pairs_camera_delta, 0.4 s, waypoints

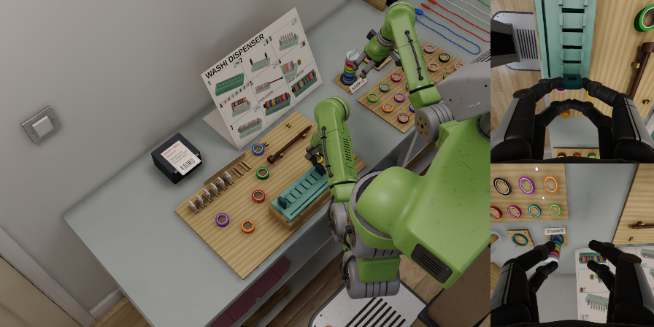R 392 -314 1665, -14 35 93, -73 59 -34, 50, tips 18 -33 147, 18 33 147, -18 33 147, -18 -33 147. L 242 -1 1592, 4 54 84, -69 -60 42, 23, tips 18 19 145, 18 -20 146, -18 -5 141, -18 5 140. Base. Camera 1462, -5 -53 -84

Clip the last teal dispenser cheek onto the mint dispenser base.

R: position x=+0 y=+0 z=+0 grip=+1 thumb thumb_x=+0 thumb_y=+0 thumb_z=+0 index index_x=+0 index_y=+0 index_z=+0 middle middle_x=+0 middle_y=+1 middle_z=+0 ring ring_x=+0 ring_y=-1 ring_z=+0 | L: position x=+0 y=+1 z=-2 rotation rx=+0.0 ry=+0.1 rz=+0.0 grip=-15 thumb thumb_x=+0 thumb_y=-36 thumb_z=-21 index index_x=+0 index_y=+50 index_z=-33 middle middle_x=+0 middle_y=+31 middle_z=-22 ring ring_x=+0 ring_y=-31 ring_z=-22 | base forward=+0 left=+0 turn_left=+0.0
